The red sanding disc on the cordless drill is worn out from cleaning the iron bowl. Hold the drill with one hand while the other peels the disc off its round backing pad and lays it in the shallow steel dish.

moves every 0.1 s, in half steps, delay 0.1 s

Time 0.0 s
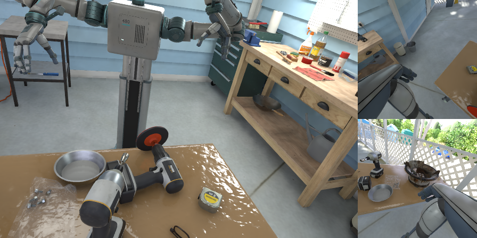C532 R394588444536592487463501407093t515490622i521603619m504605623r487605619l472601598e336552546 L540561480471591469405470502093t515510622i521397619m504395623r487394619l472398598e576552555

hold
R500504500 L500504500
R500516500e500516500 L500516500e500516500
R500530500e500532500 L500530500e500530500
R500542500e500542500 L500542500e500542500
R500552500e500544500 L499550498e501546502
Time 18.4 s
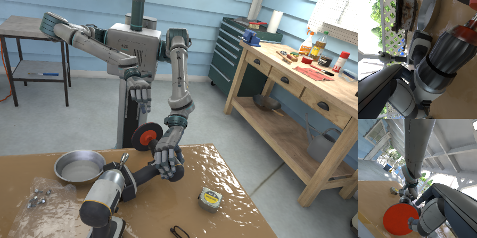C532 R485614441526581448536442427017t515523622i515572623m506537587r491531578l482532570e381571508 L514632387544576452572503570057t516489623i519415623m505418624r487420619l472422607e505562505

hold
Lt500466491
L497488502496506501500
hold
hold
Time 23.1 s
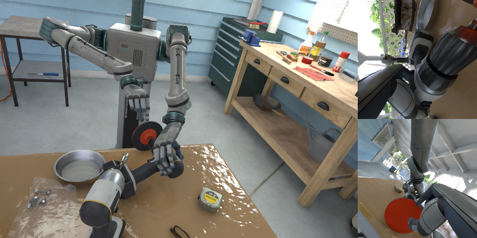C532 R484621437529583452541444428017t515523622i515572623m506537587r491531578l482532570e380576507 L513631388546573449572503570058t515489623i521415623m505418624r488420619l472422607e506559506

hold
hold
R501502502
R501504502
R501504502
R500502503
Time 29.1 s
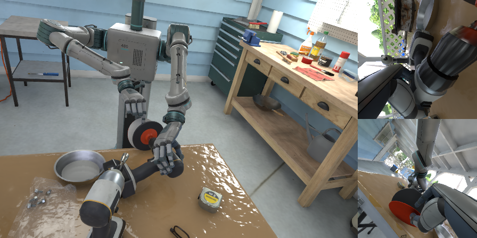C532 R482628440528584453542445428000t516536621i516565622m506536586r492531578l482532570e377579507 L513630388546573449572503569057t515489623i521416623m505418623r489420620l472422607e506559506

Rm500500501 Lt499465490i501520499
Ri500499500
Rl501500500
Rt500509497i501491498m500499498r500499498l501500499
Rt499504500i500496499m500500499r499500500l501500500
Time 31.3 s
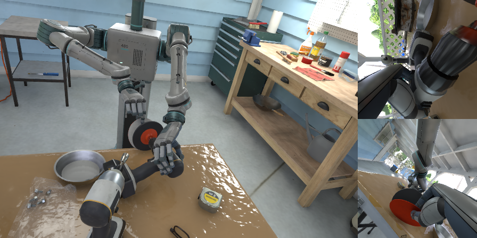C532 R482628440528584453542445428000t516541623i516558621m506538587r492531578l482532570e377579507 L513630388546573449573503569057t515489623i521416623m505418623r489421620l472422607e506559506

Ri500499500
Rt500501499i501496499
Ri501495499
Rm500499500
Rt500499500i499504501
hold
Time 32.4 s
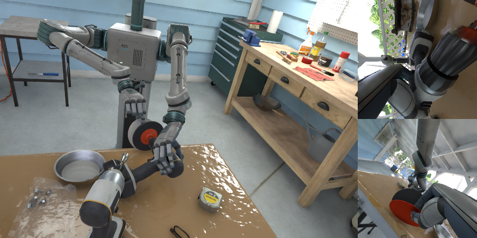C532 R482628440528584453542445428000t515538622i516562622m506537587r492531578l482532570e377579507 L513630388546573449573503569057t515489623i521416623m505418623r489420620l472422607e506559506

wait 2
Ri500499500
Ri500498500
Rt500495500i499505501
Rt500494499i499507501
Rt500494500
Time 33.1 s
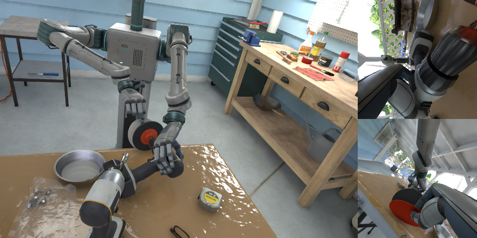C532 R482628440528584453542445428000t515538622i517557621m506537587r492531578l482532570e377579507 L513630388546573449573503569057t515489623i521416623m505418623r489420620l472422607e506559506

hold
hold
hold
Rt500502500i500499500
hold
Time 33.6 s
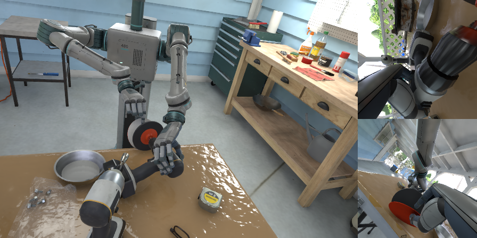C532 R482628440528584453542445428003t515532622i516563622m506536587r492531578l482532570e377579507 L513630388546573449573503569057t515489623i521416623m505418623r489420620l472422607e506559506

Rt500505500i500497500
Rt500506500i501495499
hold
Rt500505500i501496499 Lr500504500
Rt500505500
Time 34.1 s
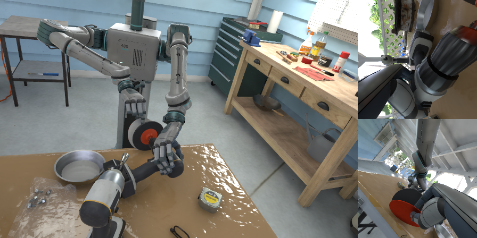C532 R482628440528584453542445428000t515538622i517558621m506536587r492531578l482532570e377579507 L513630388546573449573503569057t515489623i521416623m505418623r489420620l472422607e506559506

Rt500505500
Rt500505499
Ri498507501
Rt499504499i498509502
Rt500506497i499506501m500499498r500499498l500500499
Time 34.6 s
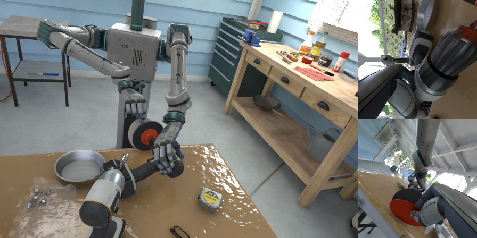C532 R482628440528584453542445428000t516541623i516560621m506537587r492531578l482532570e377579507 L513630388546573449573503569057t515489623i521416623m505418623r488420620l472422607e506559506

Rt499503499i499505501m500499499r500500499l500500501
Rt499503499i500499500
Ri500499500m500499500
Ri500497500
Ri500496499
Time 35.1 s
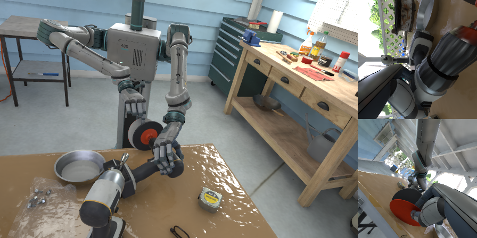C532 R482628440528584453542445428000t516541623i516563622m506537587r492531578l482532571e377579507 L513630388546573449573503569057t515489623i521416623m505418623r488420620l472422607e506559506

Ri501495499
Rt499501499
Ri499503500
Ri499504501
Rt499501500i499505501
Rt500501499i500507501
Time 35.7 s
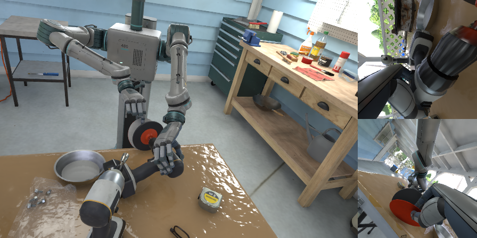C532 R482628440528584453542445428000t515540622i516562622m506537587r492532578l482532571e377579507 L513630388546573449573503569057t515489623i521416623m505418623r488420620l472422607e506559506

Rt500507498i500499500m500499498r500499498l501500498
Rt500505499i501496499m500499500r499500500l500501500
Ri500495499
Rt499502500l500500501
Ri499503501
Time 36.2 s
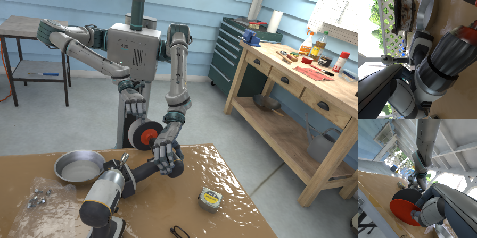C532 R482628440528584453542445428000t516541622i516561622m506537587r491531578l481532570e377579507 L513630388546573449573503569057t515489623i521416623m505418623r488420620l472422607e506559506

hold
Ri500502500
Ri500498500
Ri500498500
Rt500502499i500501500
Ri500498500
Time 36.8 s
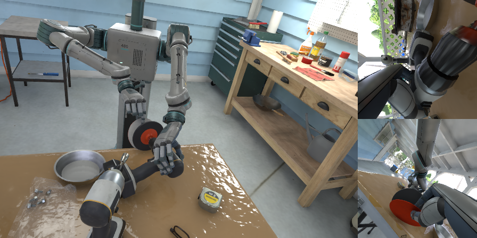C532 R482628440528584453542445428000t516540623i516563622m506537587r491532578l481532570e377579507 L513630388546573449573503569057t515489623i521416623m505418623r488420620l472422607e506559506

Ri501496499
Rt499501499
Ri500497499
Ri499504501
Rt499500499i499506501
Ri499505501
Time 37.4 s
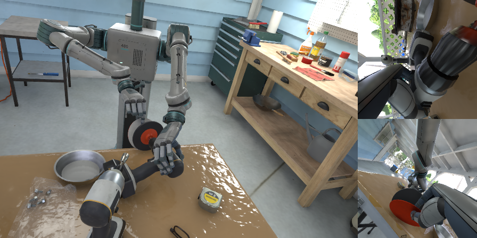C532 R482628440528584453542445428000t516540622i516561622m506536587r491532578l481532570e377579507 L513630388546573449573503569057t515489623i521416623m505418623r488420620l472422607e506559506

Ri500501500
Rt500499500
hold
Ri500501500
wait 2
Rt501510496i501495499m500500499r500499499l501500499
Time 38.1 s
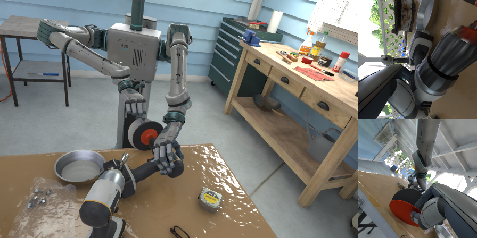C532 R482628440528584453542445428000t515538622i516564622m506536587r491532578l481532570e377579507 L513630388546573449573503569057t515489623i521416623m505418623r488420620l472422607e506559506

Rt503523489i503481494m500499496r501499496l502500497
Rt505533480i506468487m500498496l502499496
Rt504527483i505474488m500498496r500499496l502500496
Rt503526483i505475488m500498496r500499496l502499496
Rm501498496r500499496l501499496
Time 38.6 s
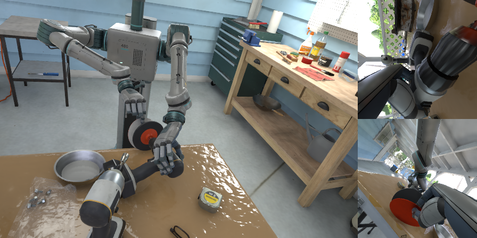C532 R482628440528584453542445428000t517546619i517556621m506536585r492531575l483531567e377579507 L513630388546573449573503569057t515489623i521416623m505418623r488420620l472422607e506559506

Rt503526483i505475488m501498496r500499496l501499496
Ri505474487m501498496r500499496l501499496
Rr500499496l501500497
Rt503527483m500498496r500499496l500500497
Rr500499496
Rt502525485i504475489r500500496l500501498
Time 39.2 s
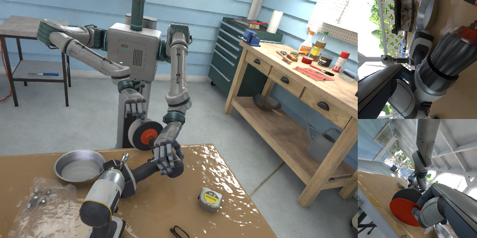C532 R482628440528584453542445428000t517546619i517556621m506536583r492528568l483530559e377579507 L513630388546573449573503569057t515489623i521416623m505418623r488420620l472422607e506559506

R495490507t501520489i503481492m500499496r500500496
R493476513t500516492i502485495m501499496
R492468516t500513494i501488496m501499496r500500497
R491468515t500511495i500490497m501499496
R494478512t500510496i501490497m500499496
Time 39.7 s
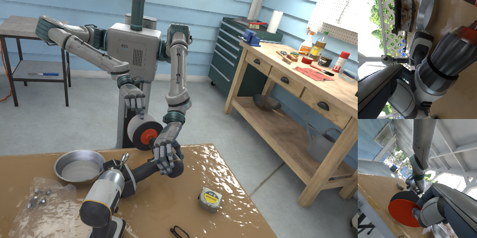C532 R480624442528584453542445428000t517547619i517557621m506536580r492528565l483531557e375576508 L513630388546573449573503569057t515489623i521416623m505418623r488420620l472422607e506559506

Rt500514495i502487496m500499496
Rm500499496
Rt500514495m500499496
hold
Rm500499496
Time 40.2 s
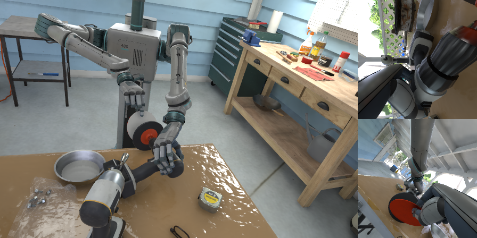C532 R480621443528584453542445428000t516547620i516558621m506536576r492528564l483531557e374574509 L513630388546573449573503569057t515489623i521416623m505418623r488420620l472422607e506559506

R493492501
R476474499t501512495i502487496m501499497
R458462492497502500500e465492520 L499496498497502502500
R449468481490508497500m501498498 L500500497499502506500
R449480471485514494500 L503508495503502510500
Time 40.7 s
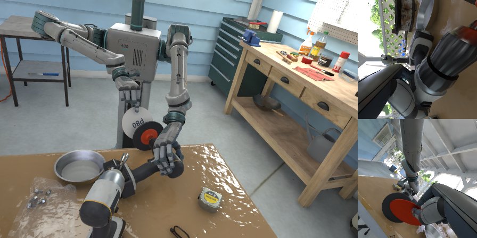C532 R475617442527583452542445428000t516547621i516558621m507535574r492528564l483531557e370572512 L513630388545573449573503569057t515489623i521416623m505418623r488420620l472422607e506559506

R451490465481516492500 L505514491507502515500
R450494460478518492500 L508518491509502518500
R449496459477520490500 L505520491508502519500
R446498454476522489500 L504518492508500519500
R442502444474522490500e491542495 L504518492508500519500
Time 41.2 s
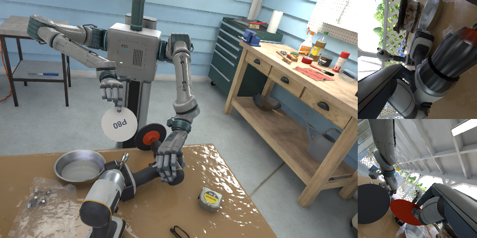C532 R460613430524570432525428435000t517547621i516558621m507534573r492528564l483531557e364578513 L515637386533583456572508569057t514489623i521417623m505418623r488420620l472422607e508567502

R441506435473518491500e497544492 L504522492509500518500
R440508428475514491500e499542493 L501524492508500517500
R444508427477510493500e504540492 L498520494508500514500
R450512427481506495500e508538491 L498516497507500509500
R458520434485502497500e510540490 L497512500504498505500t501464490i501517499m499518496r500505500
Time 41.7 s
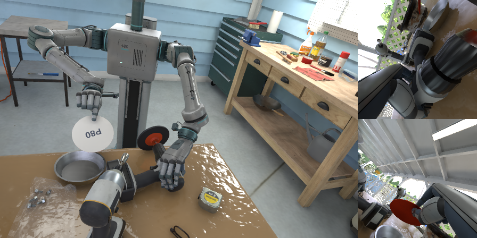C532 R444614411518551416511414450000t517547621i516558621m507534573r492528564l483531557e363589512 L516642385519591463571513569057t514490623i521418623m504418623r488421620l472422607e513578499

R465532443488500497500e511536491 L494508499503498500500
R475546459490500497500e517534489 Le492502499
R489558476e517536492
R498548488e513526494
R500528497
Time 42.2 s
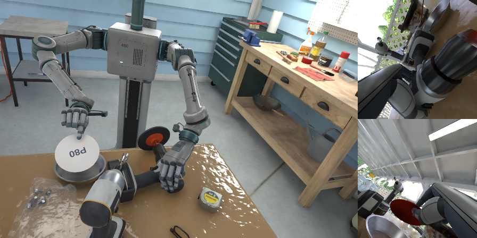C532 R438624400518544412509410457000t517547621i516558621m507534573r492528564l483531557e367598509 L516643384517592464571514569057t514490623i521418623m504418623r488422620l472422607e514580498

hold
Rt500513494i502488496m500499497
Lt502463490r500505499
hold
hold
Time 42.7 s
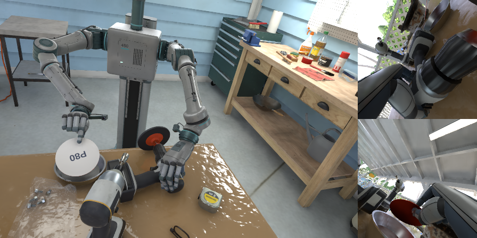C532 R438627399518544412509410457000t516548621i516559622m506534573r492528564l483531557e368600509 L516643384516592464571514569057t514490623i521418623m504418623r488422620l472422607e515580498

R498500497
hold
hold
hold
R500512503
R500526503
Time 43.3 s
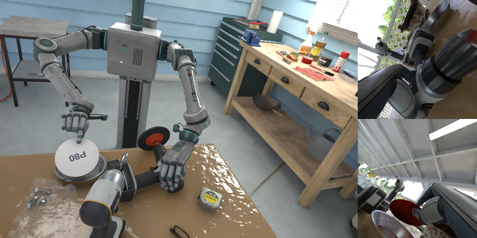C532 R438627399518544412509410457000t516548621i516559621m506534573r492528564l483531557e368600509 L516643384516592464571514569057t514490623i521418623m504418623r487422620l472422607e515580498

R500534503
R500530503t501509496i502490498m500499498
R500514500503500500500t500503498i500497499m500500499r500500499 Lt503463490i500517499r501504500
R499494496508500501500t500501500i500498500m501500500r500500499l500500499
R499488496518500504500t500499500i500501500m501500500r499500500l500500499
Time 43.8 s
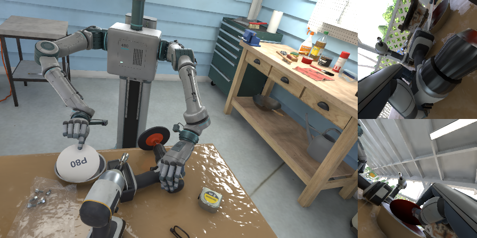C532 R438634400518545412509411456000t516547621i517559622m506534572r492528564l483531557e369603508 L516643384517592464571514569057t514490623i521418623m504418623r488422620l472422607e515580498

R499490498524500504500t500504500i501497499m500499500r499500500l500500501
R498492501525498506500t500502500i500499500m499500500r500500501l500500501
R499496506525498506500t500500499i500501500r501500500
R498498507524500504500t499480499i499514501m500500505r500500503l500499504e495470504
R496500508522500505500t499475499i499519501r500500505l500500504 L496508501t502471494i500512500m499513498l501502501
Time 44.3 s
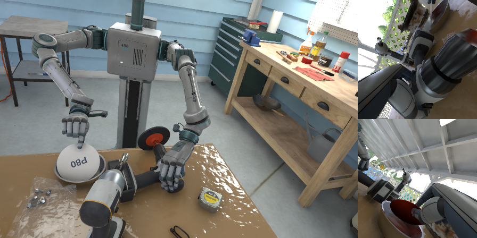C532 R438632400517562423513421440000t516546622i516560622m506535573r492528565l483531557e368594509 L516643384517592464571514569057t514490623i521418623m504418623r488422620l472422607e515581498

R497500510521500504500t499479500i499514500m500500509r499502509l500501507 Lt501490499i500504500m499504499r500501500l500500501
R496498511518500504500t499492501i499502500m500501507l500501505 Lt500501500i500499500m500499500r500499500l500499500
R497496512515500503500i500494500m500501503r499502507l500501509 Lt500503500i500497500m500497500r500497500l500496499
R496490511511500504500t500502501i500494500m500501503r500502505l500501507 Lt500505499i500495500m500495500r500495500l500494499
R499492508507500502500m500501503r500501503l500501502 L496506501t502515498i501485497m500484500r500481499l500480493
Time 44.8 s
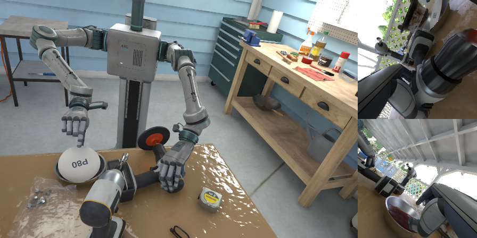C532 R438632403514575435516434427016t515524622i515574623m506535582r491530575l482531565e367586510 L516643384517592464571514569061t513492623i521416623m504416623r488420620l473421607e514581498

Rm500501503l500501502 Li501484496m500487500r500483499
Rm500501503l500500502 Lt503511498i501488497m500491500r500488499l500488495
Rl500500503 Lt502503499i500499500
Lt500497500i500504501l499501500
Lt499495501
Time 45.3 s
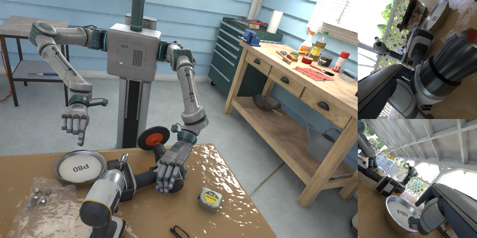C532 R437631404513577437516436425013t515525622i515570623m506536586r491531578l482532570e367584510 L515644384518592465571513570092t516507621i521399620m504402623r488403619l473403601e513581498

Lm500501500
Lt500497501
hold
hold
hold
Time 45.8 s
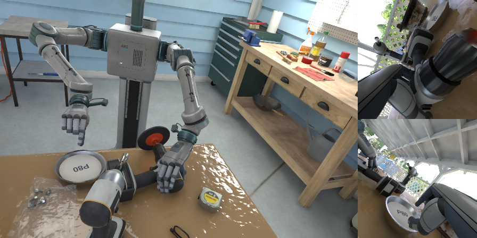C532 R437631404513577437516436425013t515525622i515570623m506536587r491531578l482532570e367584510 L515644384518592465570513570084t515503622i521404621m504403623r488403619l472404601e513581498

Lt500498500
hold
hold
hold
hold
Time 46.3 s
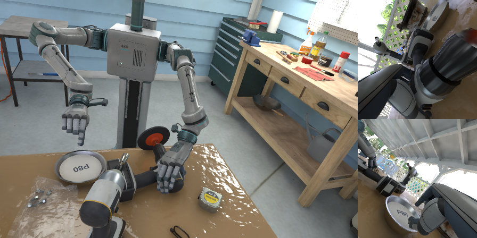C532 R437631404513577437516436425013t515525622i515570623m506536587r491531578l482532570e367584510 L515644384518592465571513570083t515501622i521404621m504403623r488403619l472404601e513581498

R501480502503500500500t500497500i500503500 Lt501500500
R500458503507500502500t500495500i500505500e501466507 L500498500
R497442510510500503500e497454512 L498476504
R496436518512500503500t500496500i500504500e496446518 L495452509
R494434528512500503500t500497500i500503500e497438525 L493434513t500501500
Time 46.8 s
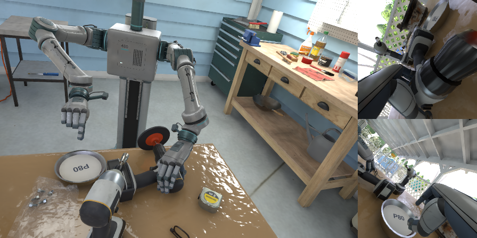C532 R437624405513580441517439422019t515521622i515574623m506536587r491531578l482532570e367578512 L515643385518592465571513570083t515501622i521404621m504403623r488403619l472404601e513579499

R492434532512500503500t500496500i500504500e496436531 L492430519
R493436533512500503500e496442531 L492426529
R495440532512500503500t500497500i500503500e496450531 L491426537
R494448531512500503500e497460528 L492434547
R494456525510500503500 L492446555
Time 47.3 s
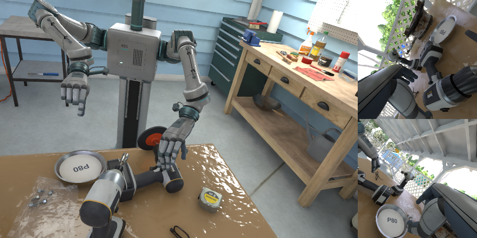C532 R436607413511586450518449416026t515517622i515578623m506536587r491531578l482532570e365563519 L513624391518592464570513570084t515502622i521404621m504403623r488403619l472404601e511561505

R498476514506500501500 L494456551
L495464542e487452538
R500502500 L496480524
R499502498
L500502500
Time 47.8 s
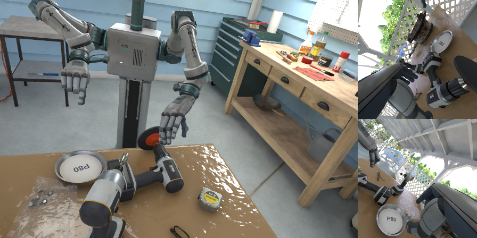C532 R435601417510588454518453414027t515516622i515579623m506536587r491531578l482532570e365559523 L511612403518591464570513570084t515502622i521404621m504403623r488403619l472404601e508547516

hold
hold
hold
hold
hold
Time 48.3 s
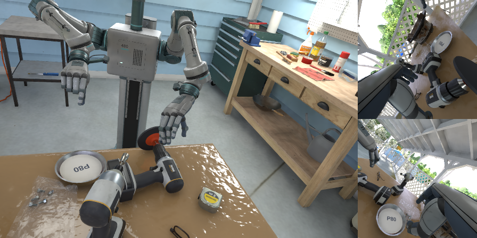C532 R435601417510588454518453414027t515516622i515579623m506536587r491531578l482532570e365559523 L511612403518592465570513570084t515502622i521404621m504403623r488403619l472404601e508547516

hold
hold
hold
hold
hold
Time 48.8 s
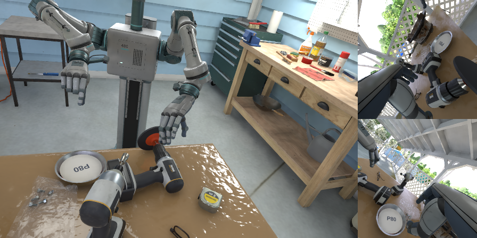C532 R435601417510588454518453414027t515516622i515579623m506536587r491531578l482532570e365559523 L511612403518592465570513570084t515502622i521404621m504403623r488403619l472404601e508547516

done
